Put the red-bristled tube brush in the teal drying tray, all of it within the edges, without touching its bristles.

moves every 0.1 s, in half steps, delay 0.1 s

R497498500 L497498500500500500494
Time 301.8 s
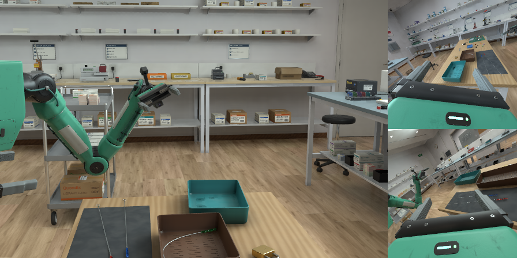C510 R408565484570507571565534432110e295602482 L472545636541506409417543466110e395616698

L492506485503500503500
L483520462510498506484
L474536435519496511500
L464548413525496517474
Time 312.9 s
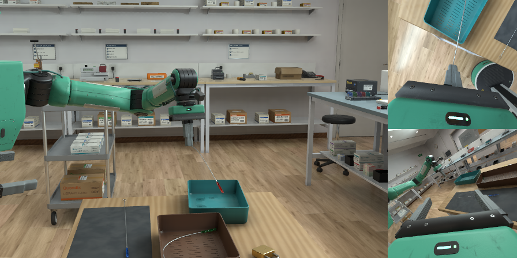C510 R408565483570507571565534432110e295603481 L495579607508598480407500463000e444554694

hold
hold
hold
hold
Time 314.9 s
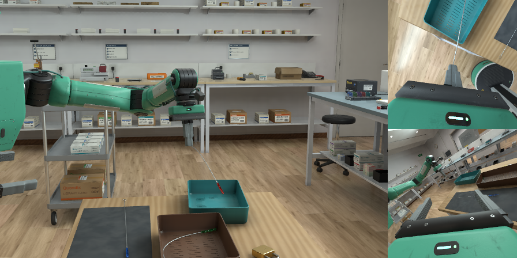C510 R408565483570507571565534432110e295603481 L495579607508598480407500463000e444554694

hold
hold
hold
hold
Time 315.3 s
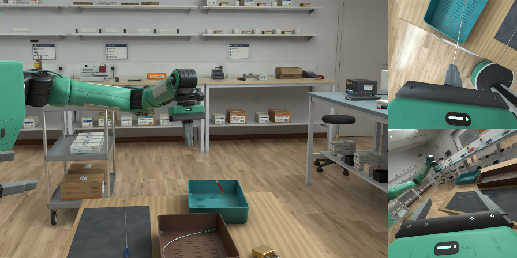C510 R408565483570507571565534432110e295603481 L495579607508598480407500463000e444554694

hold
hold
hold
hold
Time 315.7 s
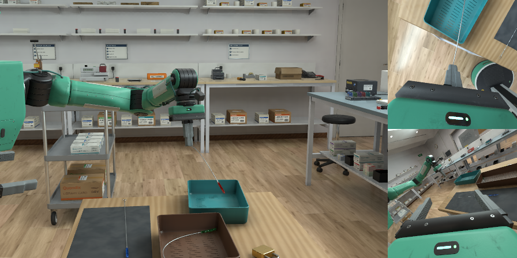C510 R408565484570507571565534432110e295603481 L495579607508598480407500463000e444554694

hold
hold
hold
hold
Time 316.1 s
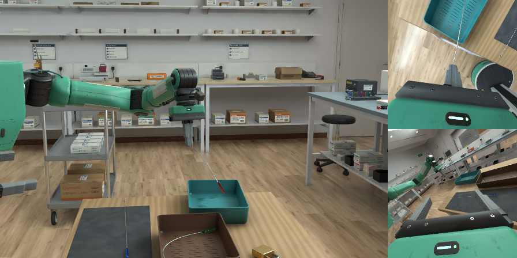C510 R408565483570507571565534432110e295603481 L495579607508598480407500463000e444554694

hold
hold
hold
hold
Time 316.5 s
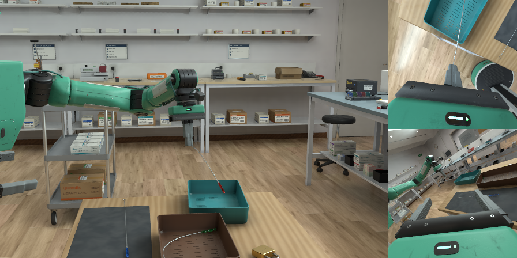C510 R408565484570507571565534432110e295603481 L495579607508598480407500463000e444554694

hold
hold
hold
L498516499503496503500
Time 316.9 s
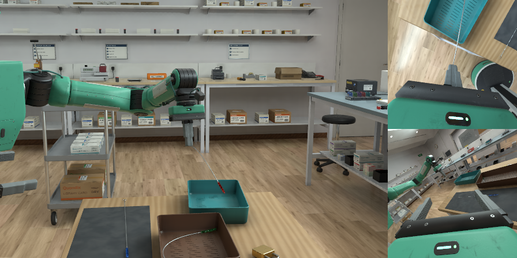C510 R408565483570507571565534432110e295603481 L495579607508598480407500463000e444554694

L501534496507494504500
L507548485512490505500
L514550472513488506500
L521540457513486506500
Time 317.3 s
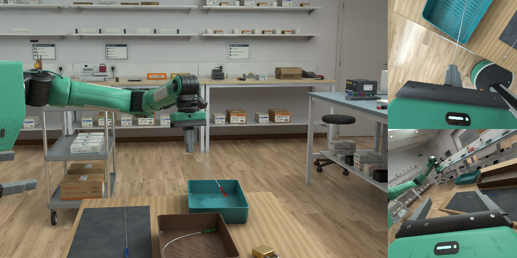C510 R408565484570507571565534432110e295603481 L496586606506599485409500459000e445556690

L523528449515488505500
L521518452511502502500
L517514462509520502500
L510508477506530500500
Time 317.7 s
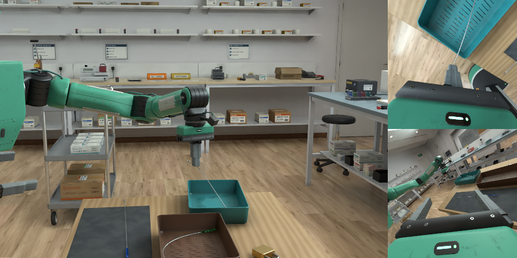C510 R409565483570507571565534432110e295603481 L501594596502600495411500454000e449559674

L505504485503534500500
L502504491500536500500
L501504490500538500500
L502504489503536500500
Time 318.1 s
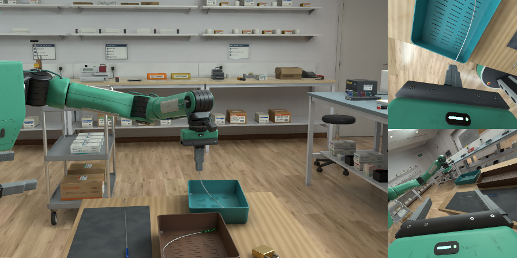C510 R408565483570507571565534432110e295603481 L503595592501600498403500477000e450558669

L502502489503536500500
L502502491500536500500
L504502490500536500500
L502502489500536500500
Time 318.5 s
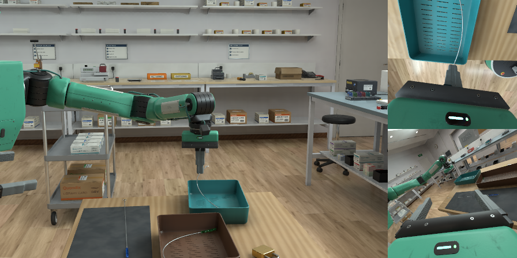C510 R408565483570507571565534432110e295603481 L504597589500600499400500506000e451557666

L503502487500536500500
L505500488500534500500
L503500487500534500500
L502500486500536500500
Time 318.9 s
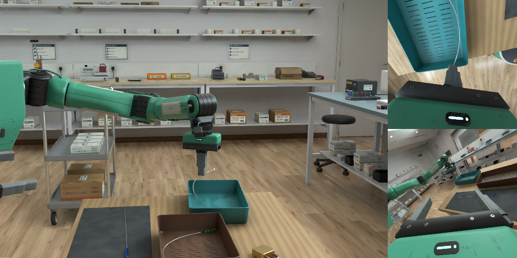C510 R408565483570507571565534432110e295603481 L505598586500600500405500533000e452556662

L505500485501536498500
L505500485501536498500
L506500484501536498500
L506500481500536497500
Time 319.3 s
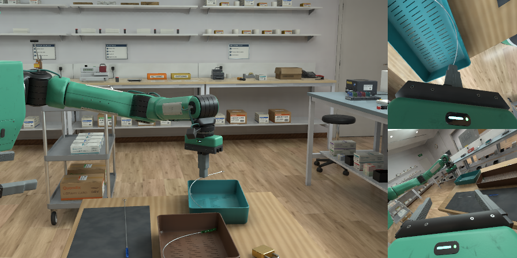C510 R408565483570507571565534432110e295603481 L507598583501600500418500557000e452555658

L506500481501536496500
L507500480504536495500
L507500477504534495500
L507512480505530494500
